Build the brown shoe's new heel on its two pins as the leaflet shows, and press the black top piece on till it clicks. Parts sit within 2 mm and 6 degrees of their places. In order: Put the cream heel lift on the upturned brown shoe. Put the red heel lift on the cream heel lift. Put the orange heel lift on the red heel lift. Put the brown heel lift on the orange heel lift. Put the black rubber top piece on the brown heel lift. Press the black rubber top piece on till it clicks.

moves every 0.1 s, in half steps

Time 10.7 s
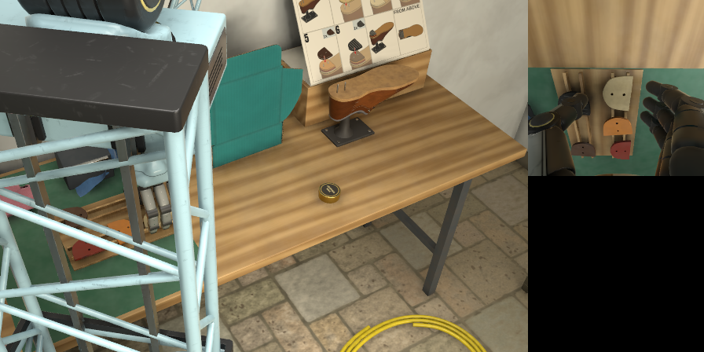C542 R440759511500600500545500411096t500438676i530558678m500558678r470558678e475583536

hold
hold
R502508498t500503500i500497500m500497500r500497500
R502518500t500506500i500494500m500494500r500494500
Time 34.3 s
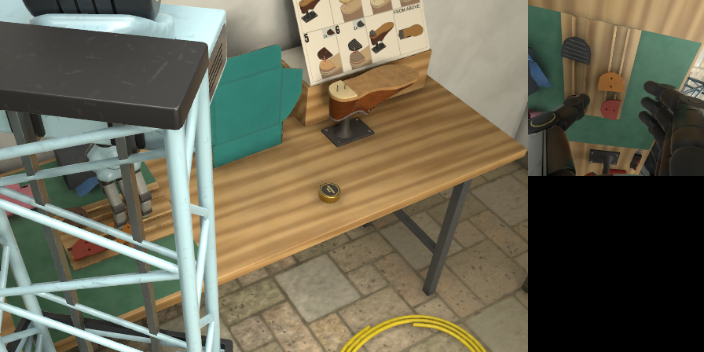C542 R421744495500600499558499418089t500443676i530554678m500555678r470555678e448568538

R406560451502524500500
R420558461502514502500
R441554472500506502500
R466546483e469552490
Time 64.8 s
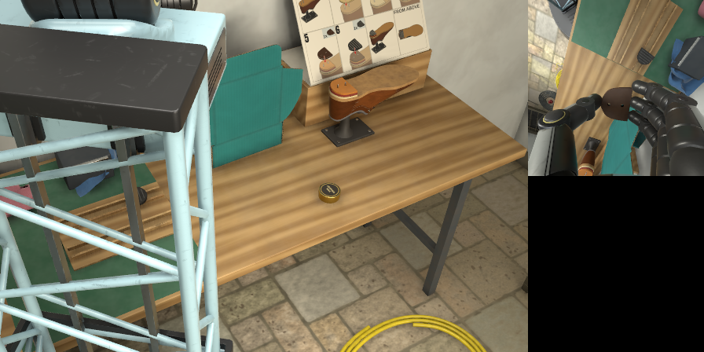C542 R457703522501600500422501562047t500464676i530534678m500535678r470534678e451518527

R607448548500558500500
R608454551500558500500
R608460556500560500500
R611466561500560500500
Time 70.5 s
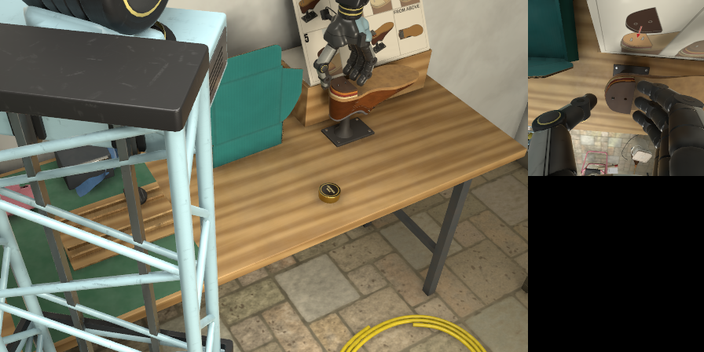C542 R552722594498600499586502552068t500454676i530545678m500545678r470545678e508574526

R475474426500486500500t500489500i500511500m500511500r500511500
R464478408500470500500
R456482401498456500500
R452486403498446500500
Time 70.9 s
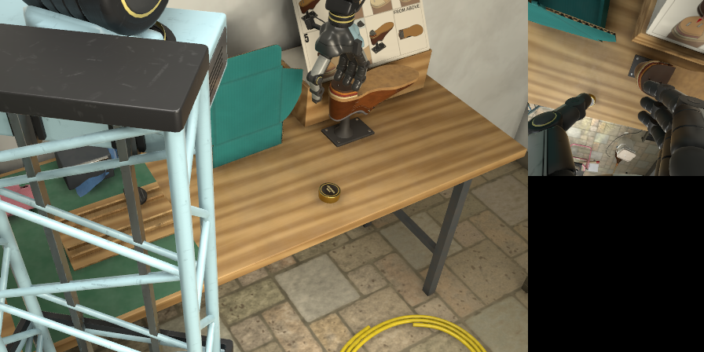C542 R544718574499600499570501572085t500445676i530553678m500554678r470554678e509554524

R451490413498442500500
R450494421498442502500
R448498423498444502500
R443500426498444500500
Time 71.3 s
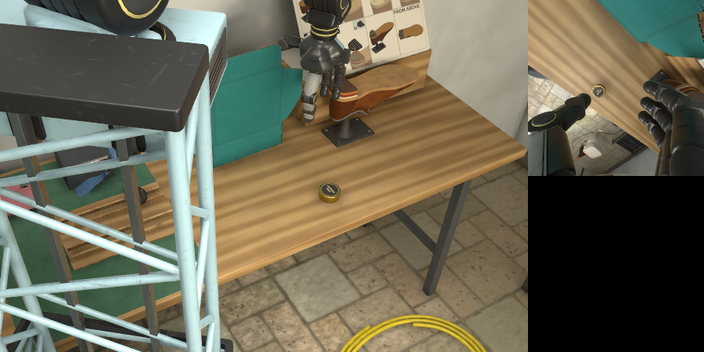C542 R533717557500600499533501594086t500444676i530554678m500554678r470554678e512542520

R439502429500442500500
R432506433500442502500
R432510435498444500500
R431512441498444500500
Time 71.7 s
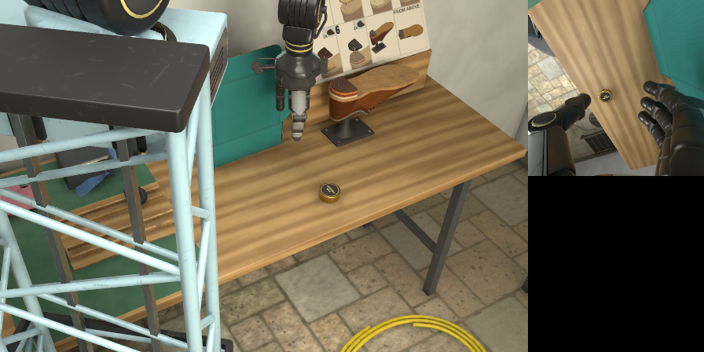C542 R519718542501600499490501599086t500444676i530554678m500554678r470554678e509536520

R425516444500442500500
R422518447500442500500
R422520451498444500500
R421524457498444500500
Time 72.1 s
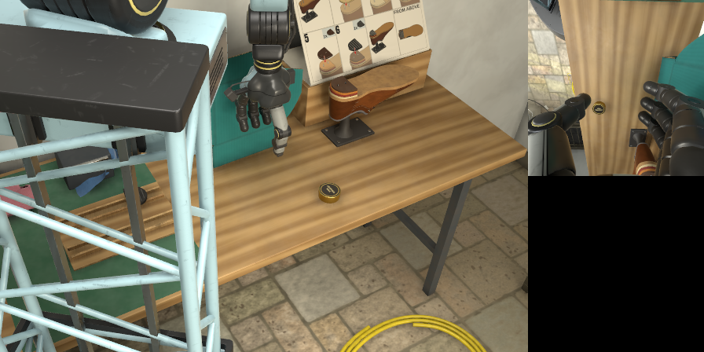C542 R504722533501600500453501588086t500444676i530554678m500554678r470554678e497537526

R416526463500442500500
R416528467500442500500
R415530469500444500500
R417532475500444500500
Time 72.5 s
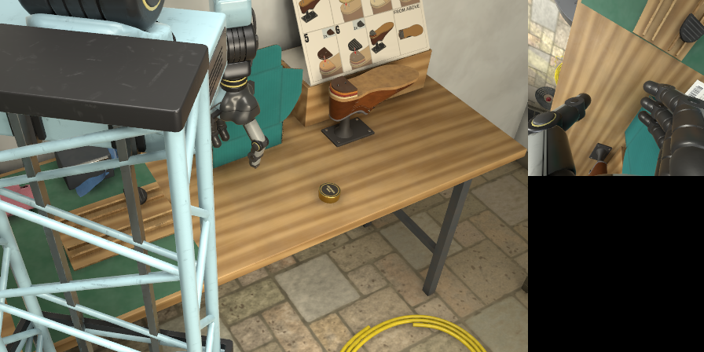C542 R484729525501600500417501556086t500444676i530554678m500554678r470554678e476544533

R414534479500442500500
R415536485500442500500
R415538489500444500500
R414538493500444500500
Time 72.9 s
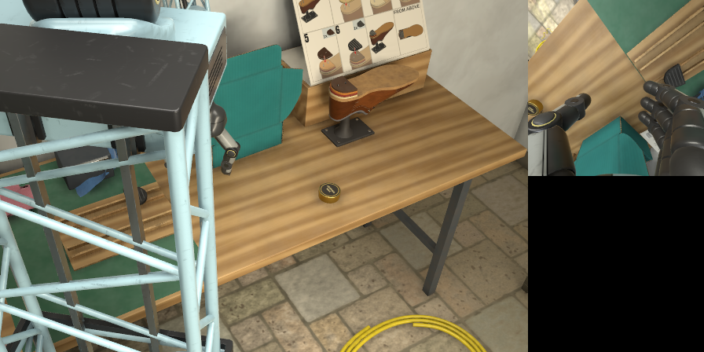C542 R465737522500600500401500516086t500444676i530554678m500554678r470554678e449553537

R414540495500442500500
R415542499500442500500
R415542503500442500500
R412546507500446500500
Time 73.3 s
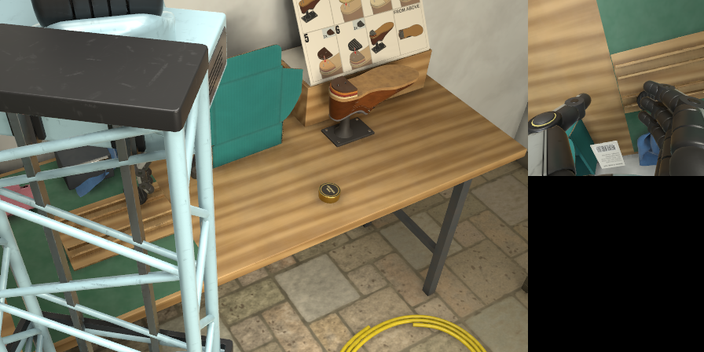C542 R447746522500600500404500472086t500444676i530554678m500554678r470554678e424563534

R405552514502452500500
R409552516502466500500
R423548516500480500500
R446538513
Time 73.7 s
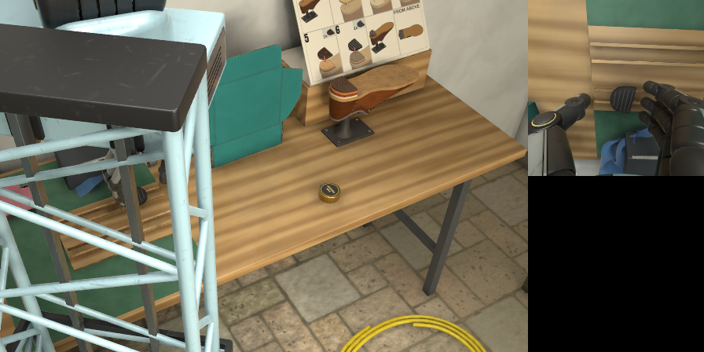C542 R429757525500600500413500452086t500444676i530554678m500554678r470554678e408573529

R466528510
R483518506
hold
hold
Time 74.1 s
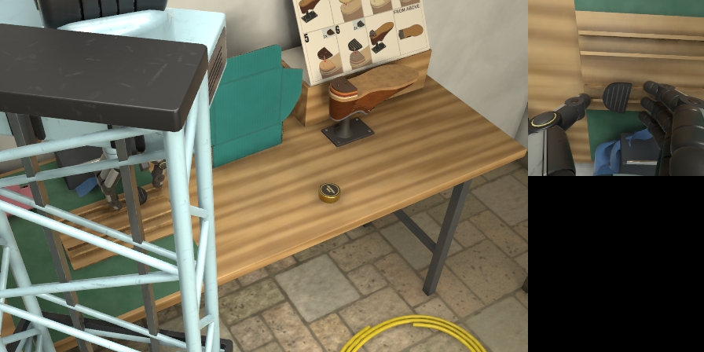C542 R426760527500600500412500452086t500444676i530554678m500554678r470554678e406577529

hold
hold
R500508500502498500500t500501500i500499500m500499500r500499500
R502518500t500504500i500496500m500496500r500496500
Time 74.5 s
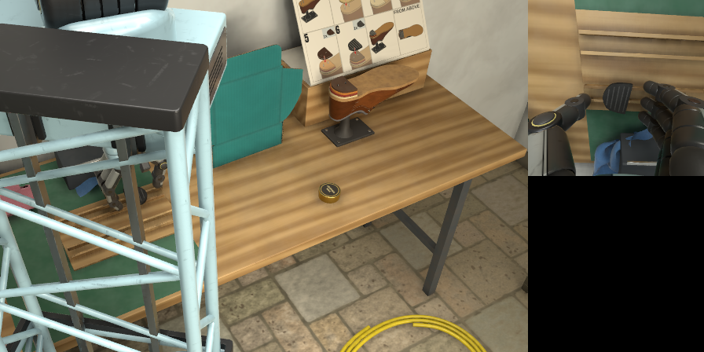C542 R426761526500600501413500451086t500444676i530554678m500554678r470554678e405578528

R502520498t500507500i500492500m500492500r500492500
R502518498t500510500i500489500m500490500r500489500
R502514500t500512500i500488500m500488500r500488500
R500508500t500512500i500488500m500488500r500488500
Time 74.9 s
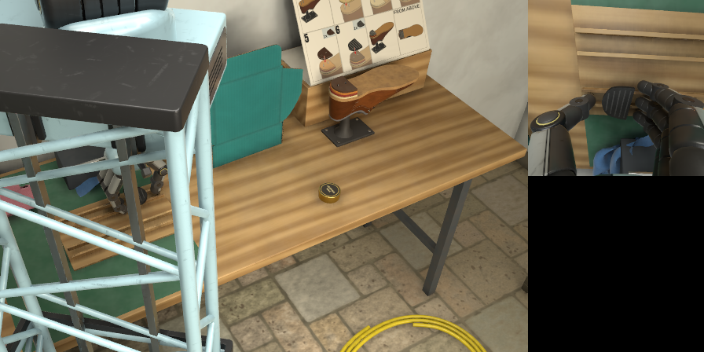C542 R426765527500600501413500451065t500454676i530542678m500542678r470542678e405582528

R500504500t500512500i500488500m500488500r500488500
Rt500512500i500488500m500488500r500488500
Rt500502500i500499500m500499500r500499500
Rt500509497i500497499m500496499r500497499
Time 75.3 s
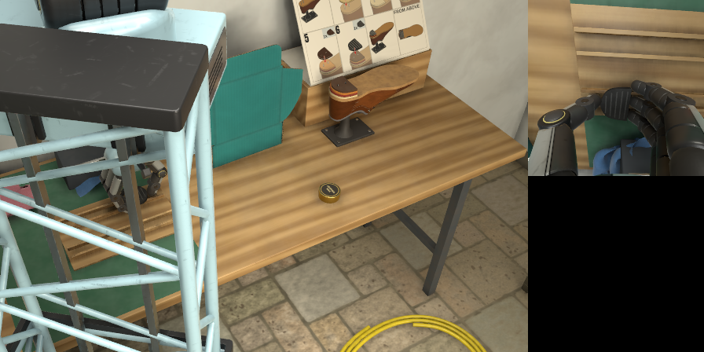C542 R426765527500600501413500451049t500462677i530534678m500534679r470534678e405582528

Rt500518494i500493498m500492497r500493498
Rt500524492i500488497m500487497r500489497
Rr500489497
Rt500522494i500487497m500485497r500487497
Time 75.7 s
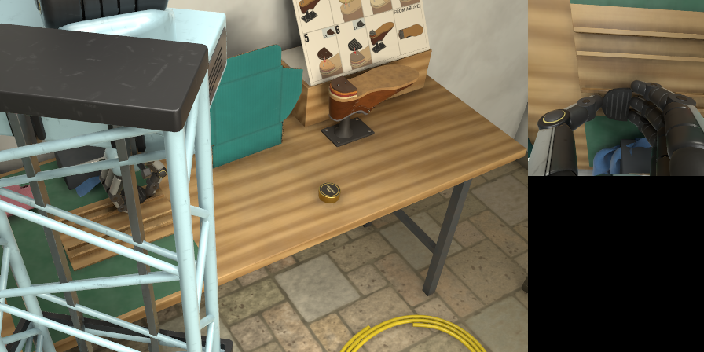C542 R426765527500600501413500451044t500466675i530532678m500533678r470533677e405582528

R502496500i500487497r500487497
R511482495
R525464491500502500500
R559454483500512500500
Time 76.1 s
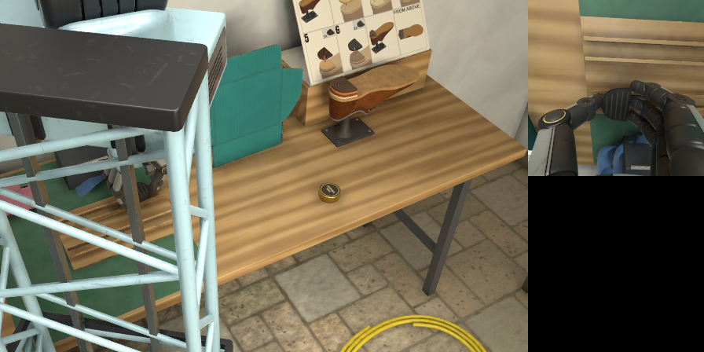C542 R430760525500600501412500452043t500466675i530531678m500533678r470532677e405579528

R592454478500524500500
R608456480498540502500
R607456486498552502500
R600458491498558500500
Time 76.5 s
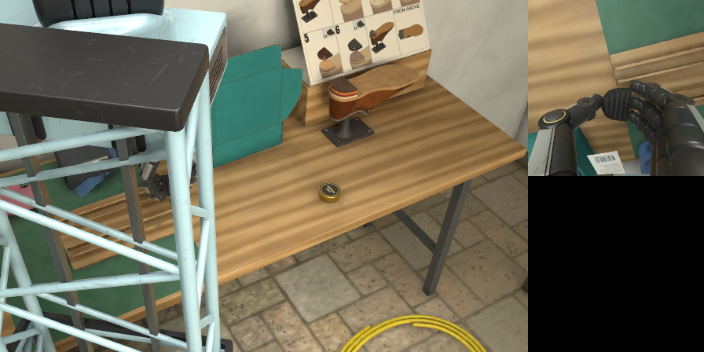C542 R452750521500600501402500483043t500466675i530531678m500533678r470532677e423571534

R596462494498560500500
R593462500500562500500
R592464504498562502500
R591464510498560502500
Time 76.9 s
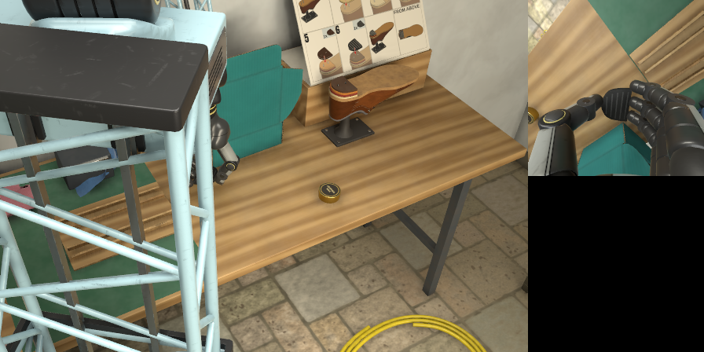C542 R472742521500600500404500529043t500466675i530531678m500533678r470532677e451561538

R593464514500560502500
R590466520500560502500
R592466524500562502500
R591468530498560502500
